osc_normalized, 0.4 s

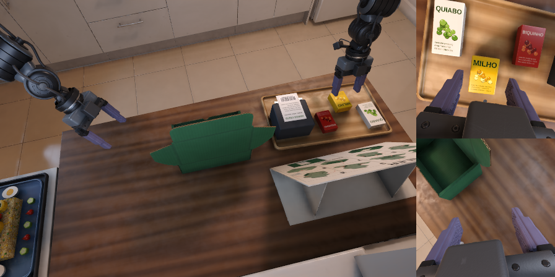R 412 -260 1002, 22 45 -87, 89 -45 0, 80. L 301 520 867, 31 1 -95, 2 -100 0, 69. Base. Camera 814 1 1594, -49 1 -87, 14 99 -7

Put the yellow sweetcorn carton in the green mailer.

[0.000, 0.000, 0.000, 0.000, 0.000, 0.000, -0.70, 0.004, 0.003, -0.274, -0.002, 0.001, 0.054, -0.47, 0.000, 0.000, 0.000]
